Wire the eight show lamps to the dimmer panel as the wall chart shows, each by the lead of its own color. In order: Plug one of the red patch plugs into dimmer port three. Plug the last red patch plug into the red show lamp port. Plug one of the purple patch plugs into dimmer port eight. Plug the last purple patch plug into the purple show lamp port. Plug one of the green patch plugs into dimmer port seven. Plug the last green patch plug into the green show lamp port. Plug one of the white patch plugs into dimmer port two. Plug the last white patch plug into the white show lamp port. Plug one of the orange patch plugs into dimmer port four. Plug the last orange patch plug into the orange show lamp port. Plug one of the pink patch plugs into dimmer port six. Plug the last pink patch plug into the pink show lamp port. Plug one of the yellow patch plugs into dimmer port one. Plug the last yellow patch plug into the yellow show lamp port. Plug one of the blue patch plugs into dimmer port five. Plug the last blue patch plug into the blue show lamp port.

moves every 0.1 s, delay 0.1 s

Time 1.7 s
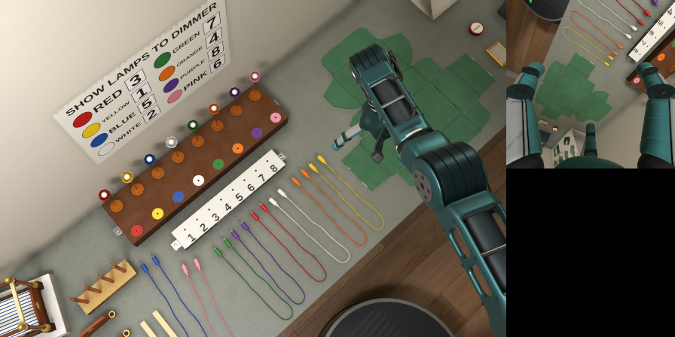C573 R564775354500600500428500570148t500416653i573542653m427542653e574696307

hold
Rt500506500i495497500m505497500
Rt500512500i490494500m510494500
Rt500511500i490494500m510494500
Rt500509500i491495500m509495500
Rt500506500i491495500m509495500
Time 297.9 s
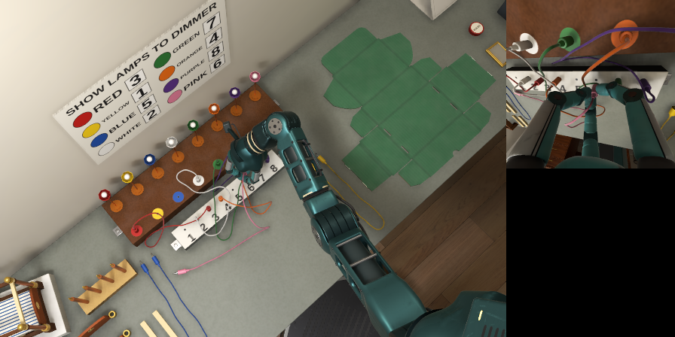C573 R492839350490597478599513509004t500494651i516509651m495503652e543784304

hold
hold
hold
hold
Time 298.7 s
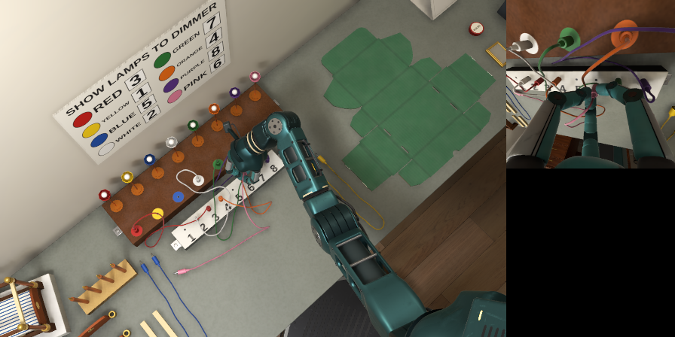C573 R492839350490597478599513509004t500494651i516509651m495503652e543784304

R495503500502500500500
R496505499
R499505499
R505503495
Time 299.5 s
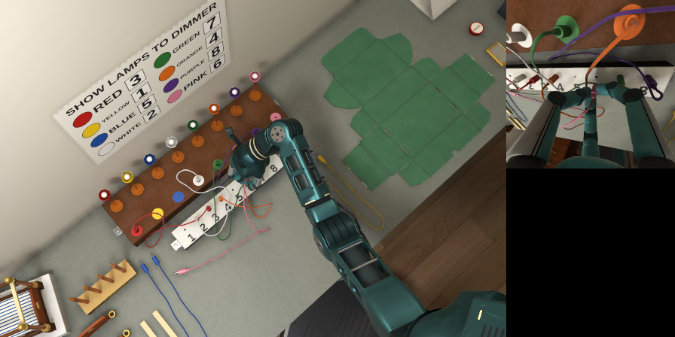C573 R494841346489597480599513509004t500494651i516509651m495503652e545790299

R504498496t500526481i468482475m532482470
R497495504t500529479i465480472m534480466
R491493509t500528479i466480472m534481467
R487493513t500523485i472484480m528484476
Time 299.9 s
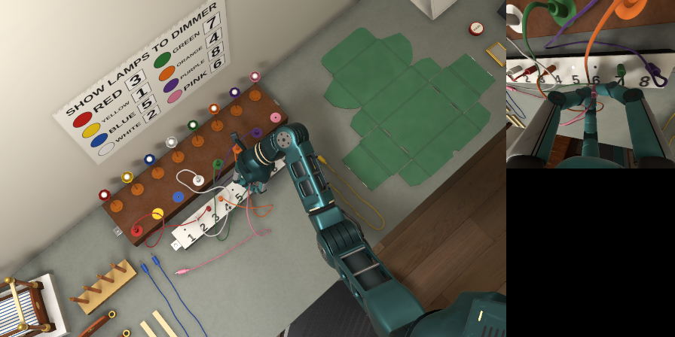C573 R496840344490597479599512509004t500494651i516509651m495503651e546793298

R486496513t500522485i473485481m527484477
R490499509
hold
hold
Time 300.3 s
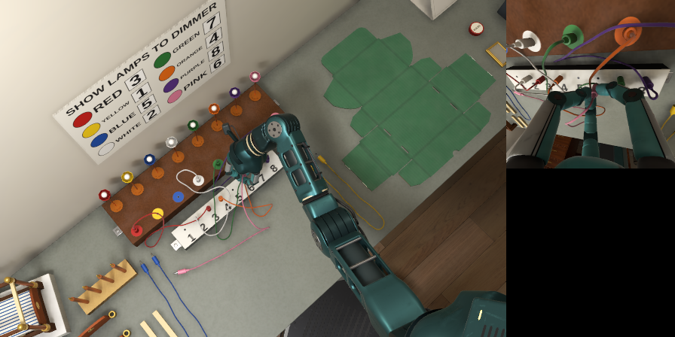C573 R491838349490597479599512509004t500494651i516509651m495503652e543786303

hold
hold
hold
hold
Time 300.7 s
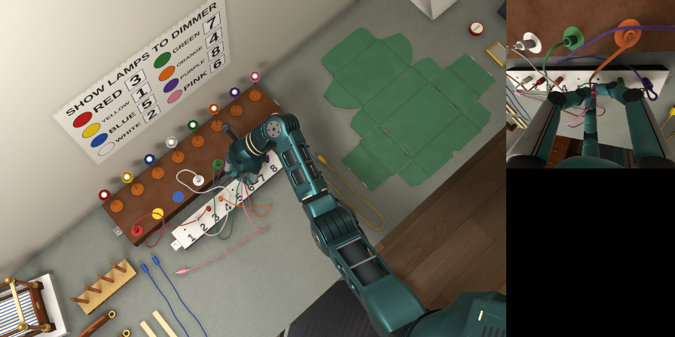C573 R491838349490597479599512509004t500494651i516509651m495503652e543786303

R500503501
R500507502
R500507502
R500505500
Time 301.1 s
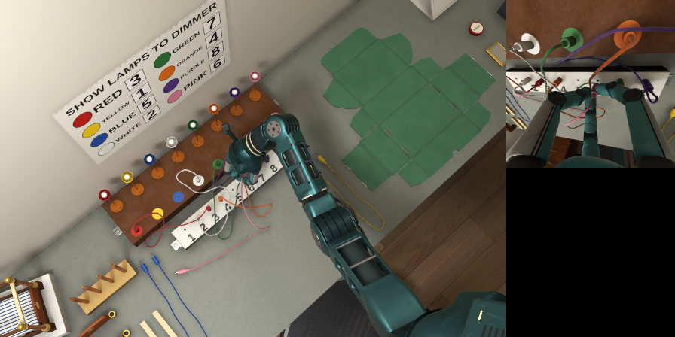C573 R491839349490597479599512509004t500494651i516509651m495503652e542785303

R500503499
R501503498
R501502498
R501503498
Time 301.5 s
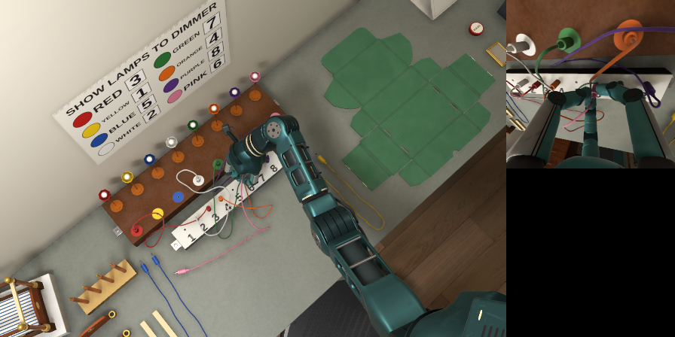C573 R491841349490597479599512509004t500494651i516509651m495503652e543786303

R500503499
R499504500
R499504500
R500504500t500524485i471483480m529483475
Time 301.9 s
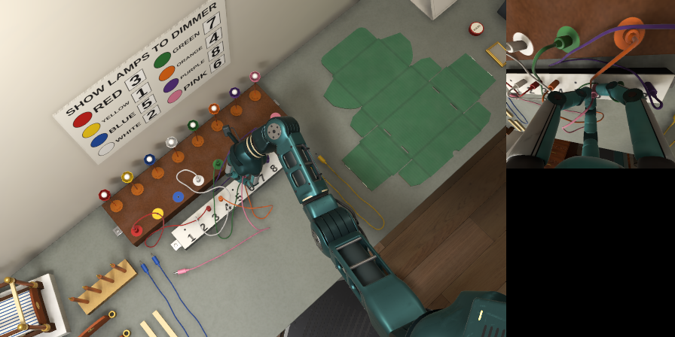C573 R491842349490597480599513509004t500494651i516509651m495503652e543786302

Rt500526482i468482476m532482471
Rt500529479i465480472m534480466
Rt500530477i464479469m536479463
hold
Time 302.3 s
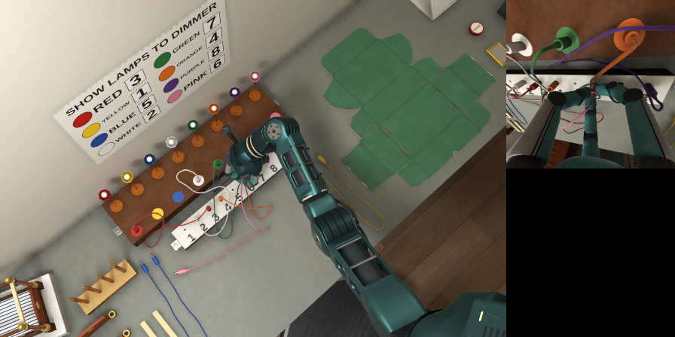C573 R491843349489597480599513509004t500494652i516509651m495503651e543786303

hold
R500505499i464479470
R500508499
R500511500
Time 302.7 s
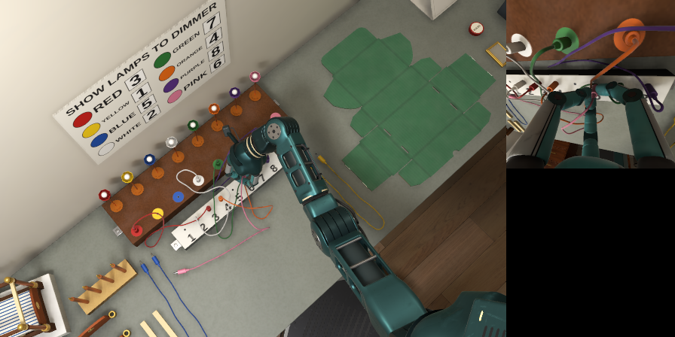C573 R491843349489597480599513509003t500494651i516509651m495503651e543786303

R500511500
R500513499m535480464
R500516499
hold
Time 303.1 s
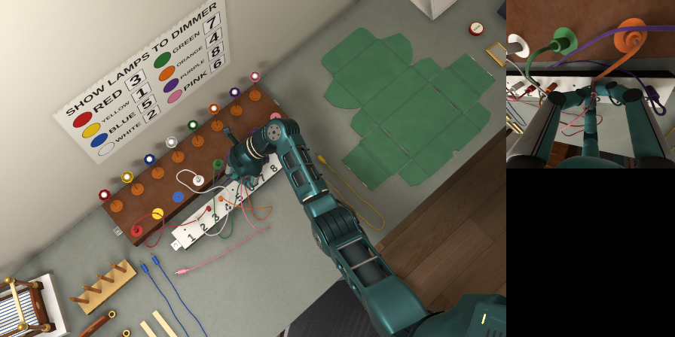C573 R491844349489597480599513509003t500494651i515509651m495503651e542785303

hold
R500510499
R500506499
R500504500
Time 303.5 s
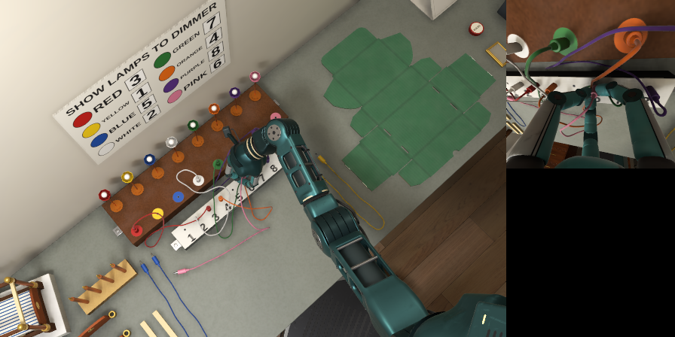C573 R491844349489597480599513509003t500494651i515509651m495503651e542785303

R500502500
R500501499
hold
hold
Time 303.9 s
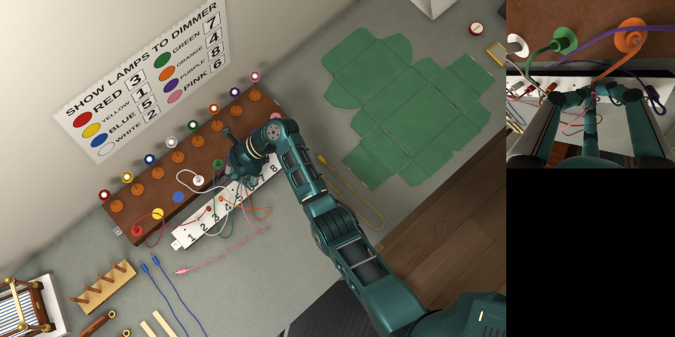C573 R491844349490597480599512509003t500494651i516509651m495503651e542786303

R500501500t500529478i465480471m535480465
Rt500521485i471483480m526485476
Rt500503496i487492494m507496493
R500500500t500490501i499499501m491505501
R500498501503500498500t500488501i500500501m489507501
R500495501507500496500t500487502i500500501m488507502
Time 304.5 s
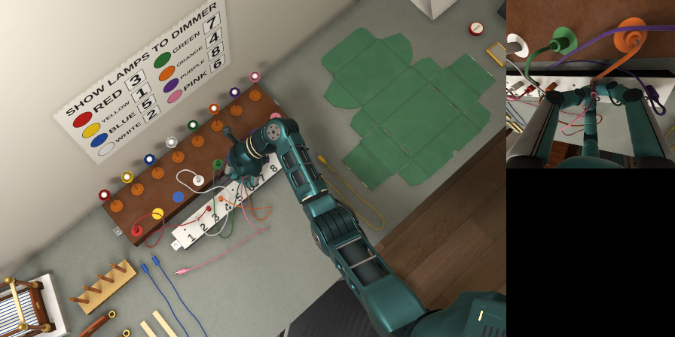C573 R491844349490597480599512509007t500491651i516509652m493504650e543786303

R500493501509500496500t500494501
R501492501508500496500t500499501m498501501
R501495501505500497500t500502500
Rm502499500
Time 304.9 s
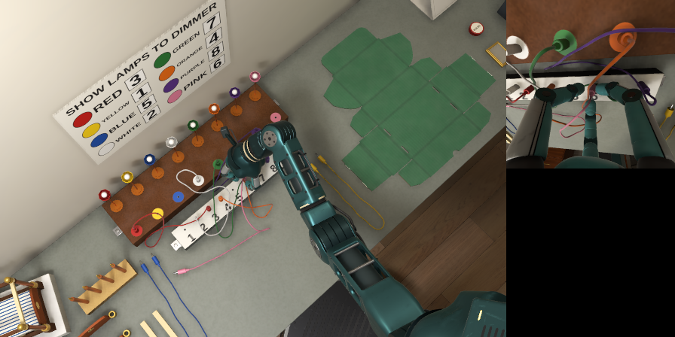C573 R492842350495599490599506510023t500480653i516509653m482510652e542790299

hold
Rt500503500i497498500m503498500
Rt500505500i495497500m504497500
Rt500505500m504497500
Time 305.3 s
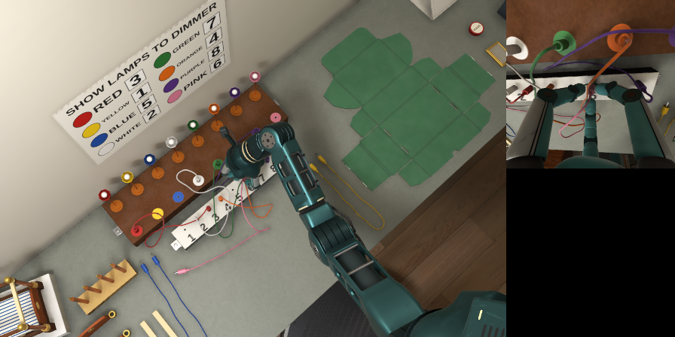C573 R492841350496600492599505510019t500482652i516509653m484509653e542790298

Rt500505500i495497500m505497500
Rt500505500i495497500m505497500
Rt500505500i495497500m505497500
Rt500506499i499500499m505497499
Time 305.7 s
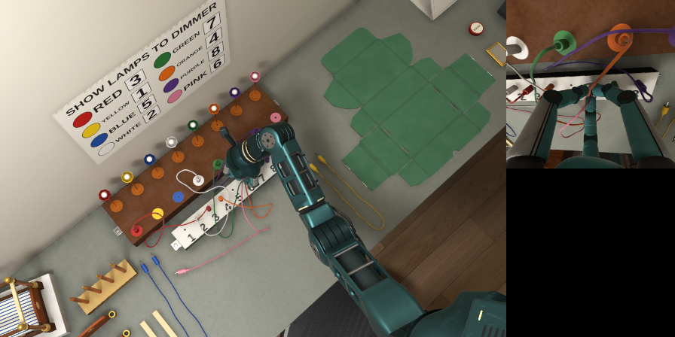C573 R492841350496600492599505510008t500488653i510506653m489506653e542790298

Rt500506499m506497499
Rt500503498i496498498m504498498
Rt500507496i489494495m509495494
R500502500m509495494
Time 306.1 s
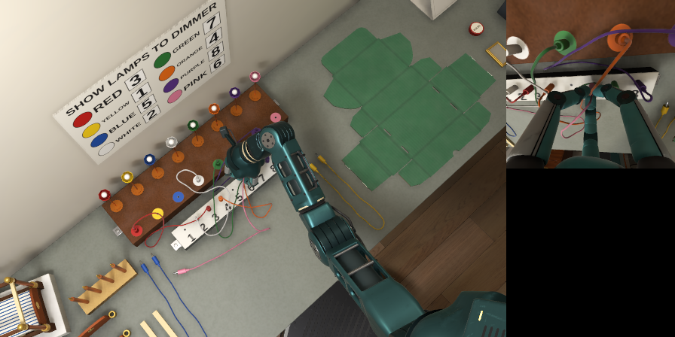C573 R492841350496600492599505510004t500490654i510506653m491505654e542790298

R500504500m509495495
R500506499
R500508499
R500510499
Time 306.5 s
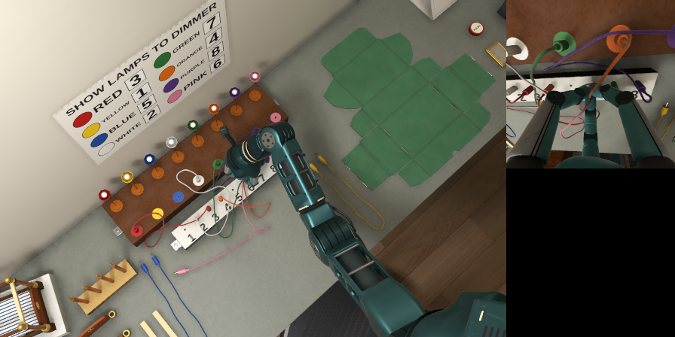C573 R492841350496600492599505510002t500492652i508505653m492505653e542790298

R500513499
R500515498
hold
hold
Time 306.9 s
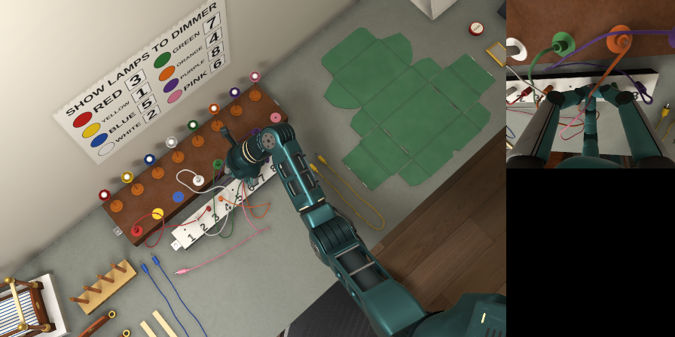C573 R492842351496600493599505510002t500492652i508505652m492505653e542790298

R500508498
R500505498
R500502499
R500499499
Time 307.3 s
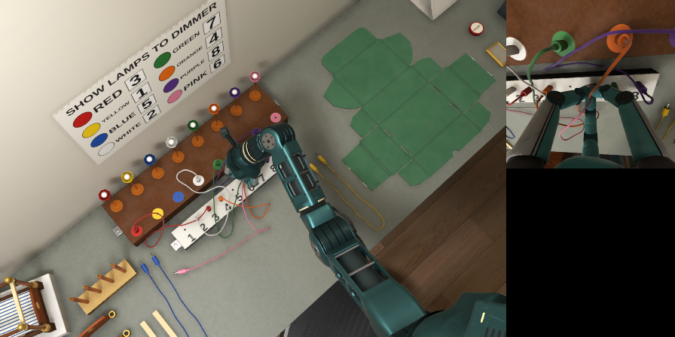C573 R492842350496600493599505510002t500492652i508505652m492505653e542790298

hold
hold
hold
Rt500505498i493496496m507496496
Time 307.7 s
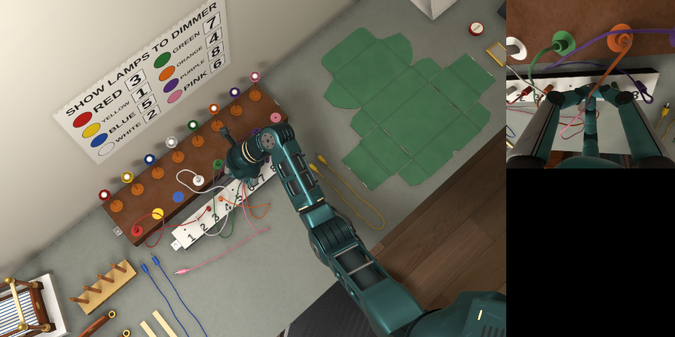C573 R492842350496600492599505510002t500491652i508505653m492505653e542790298

Rt500498499i499500498m501499498
Rt500492500i506504500m494503499
Rt500490500i508505500m492505499
Rt500490500i509505501m491505500
Rt500495500i505503500m495503500
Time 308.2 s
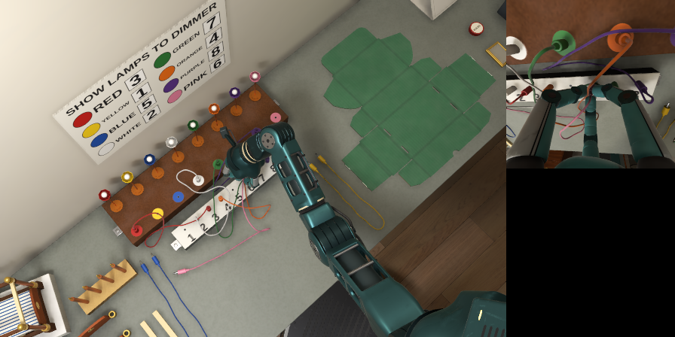C573 R492842350496600492599505510012t500485652i512507652m488507652e542790298

Rt500499500i502501500
hold
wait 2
R500501500498500501500
R500504500494500503500
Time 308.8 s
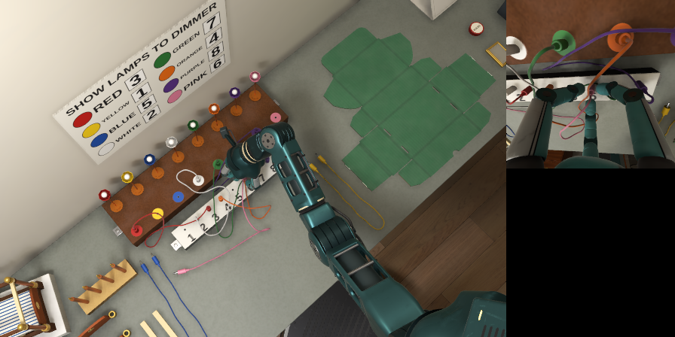C573 R492842350496600492599505510022t500481652i517510652m483510652e542790298

R500506500491500504500
R500507500490500504500
R500505499492500504500
hold
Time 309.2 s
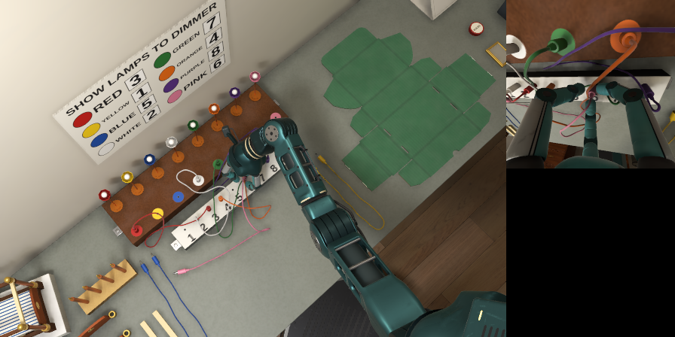C573 R492844350492598481599510509022t500481652i517510652m483510652e542785303

R500501500
hold
Rt500505500i496498500m503498500
hold
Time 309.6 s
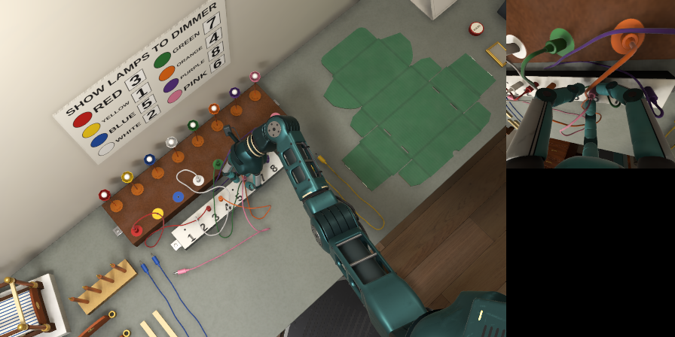C573 R492845350490597478599513509022t500481652i517510652m483510652e542784304

Rt500505500i496498500
Rt500505500i499500500m503498500
Rt500505500i501500500m503498501
Rt500505500m503498501
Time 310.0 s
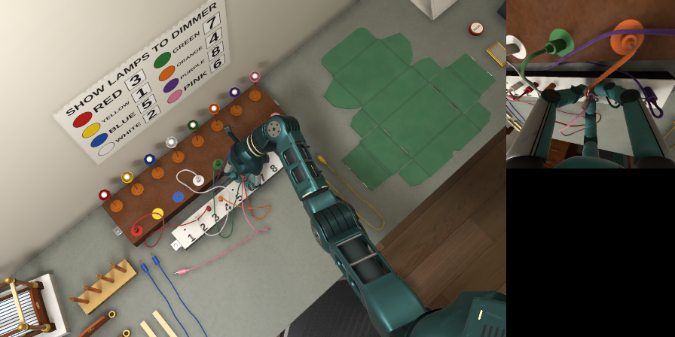C573 R492845350490597478599513509014t500487652i514508653m486508652e542784304

Rt500500499m504498500
R500500499t500499500m505497500
Rm506497500
Rm505497499
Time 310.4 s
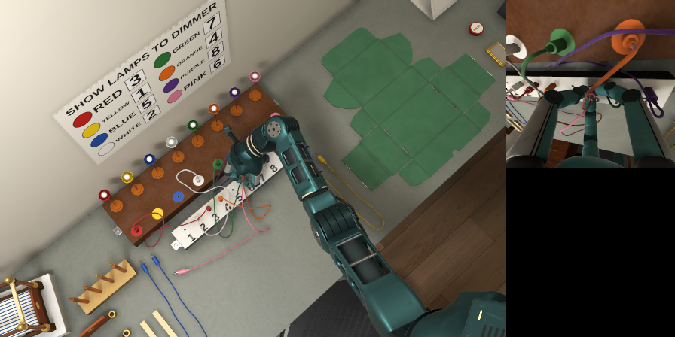C573 R492845350490597478599513509011t500488652i515509653m489506653e542784304

Rt500507497i491495496m510494494
Rt500520489i475486484m524486481
Rt500530480i464479470m535480466
Rt500531477i462478465m537479462
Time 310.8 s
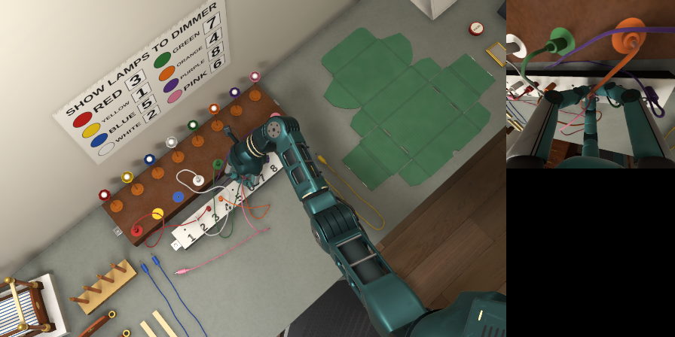C573 R492845349490597478599513509006t500490652i514508652m493504653e542784304

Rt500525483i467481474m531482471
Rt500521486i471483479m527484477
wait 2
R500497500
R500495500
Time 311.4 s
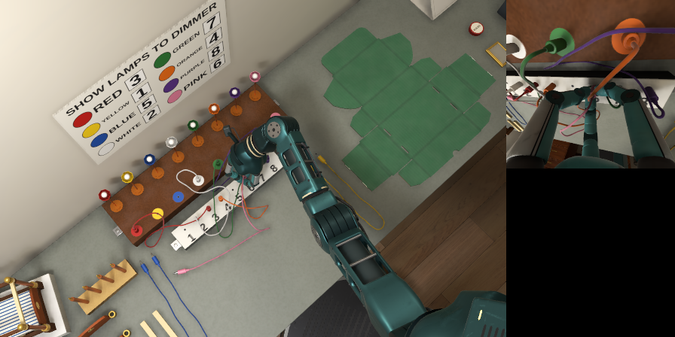C573 R492845349490597478599512509005t500492651i514508652m493504652e542784304

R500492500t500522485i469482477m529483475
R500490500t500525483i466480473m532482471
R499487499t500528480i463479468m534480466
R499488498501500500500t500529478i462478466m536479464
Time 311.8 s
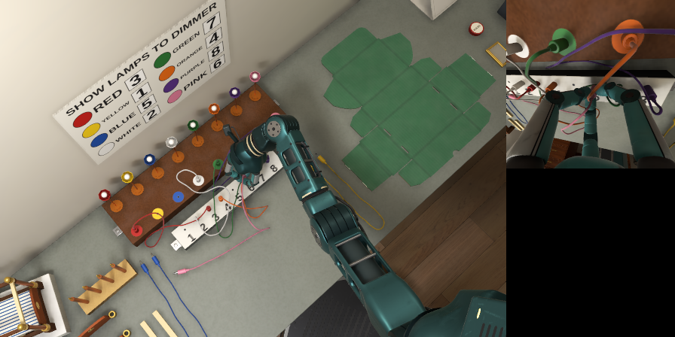C573 R492843350490597478599512509005t500492651i514508652m494504652e543784304

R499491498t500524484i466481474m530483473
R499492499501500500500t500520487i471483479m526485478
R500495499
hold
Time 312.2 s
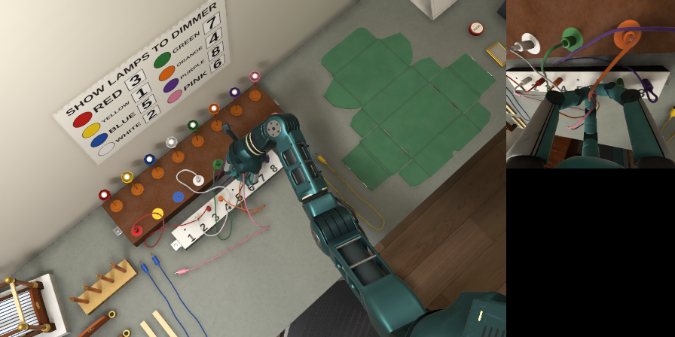C573 R491838349490597479599513509004t500493651i514508652m494503651e542785303

hold
hold
hold
hold
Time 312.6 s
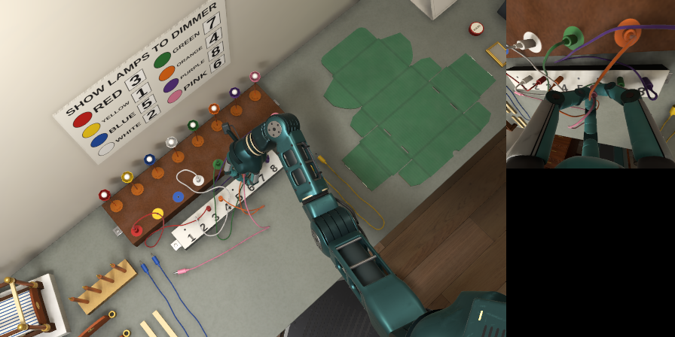C573 R491838349490597479599513509004t500493651i514508652m494503651e543786303

hold
R493499498510500493500
R487498496519500488500
R484496495516500490500t500521486i469482477m528484476
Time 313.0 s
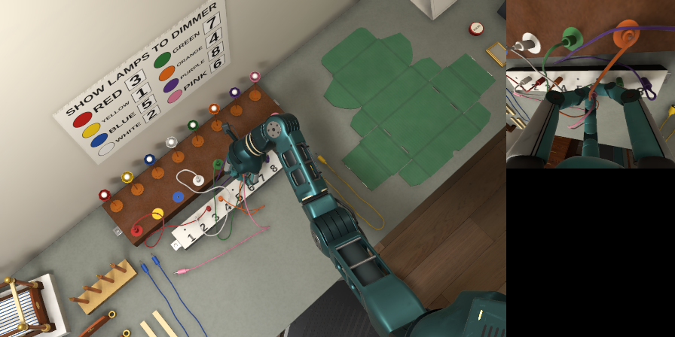C573 R491838349493598484599509510004t500493651i514508652m494503651e542787301

R488496496t500520487i470483478m526485478
R494502499
R498509500
R500511501
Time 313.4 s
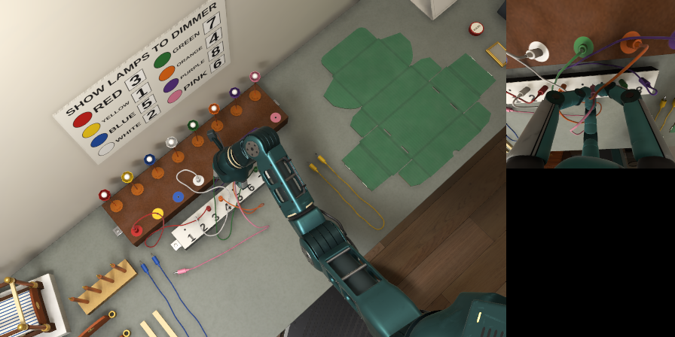C573 R486837348501600498599499510004t500493651i514508652m494503651e537790296

R501509500
R506506500
R512503502
R517501503
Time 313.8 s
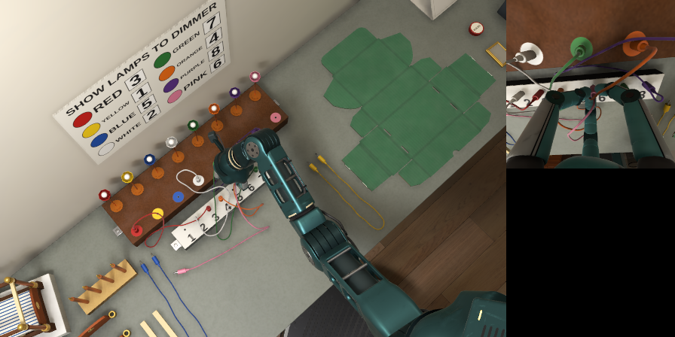C573 R487841348501600498599499510004t500493651i514508652m494503651e538790295

R518500504
R517500503
R513500502
R508499502
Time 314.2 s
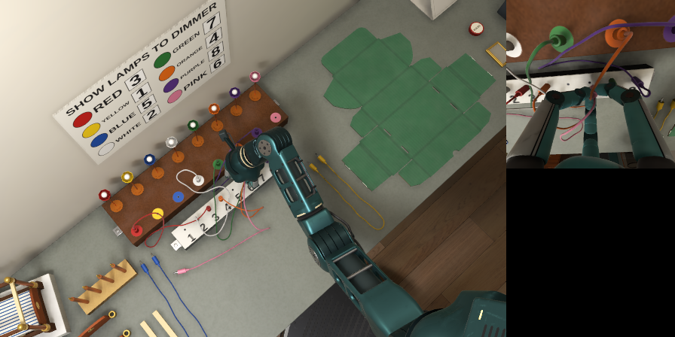C573 R494841350501600498599499510004t500493651i514508652m494503651e542793295

R503497501
R498494500
R493492499
R489494498
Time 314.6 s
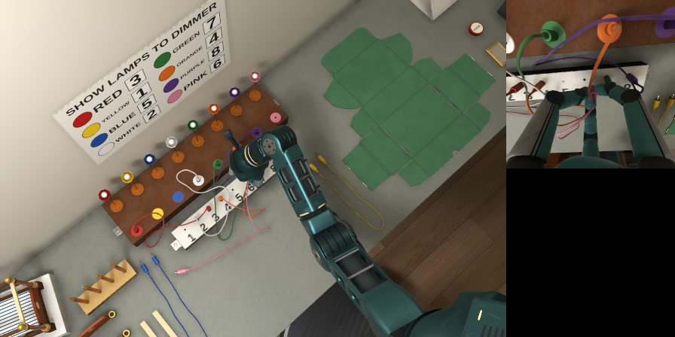C573 R495840350501600498599499510004t500493651i514508652m494503651e543793295

R488497497
R492499498
hold
hold
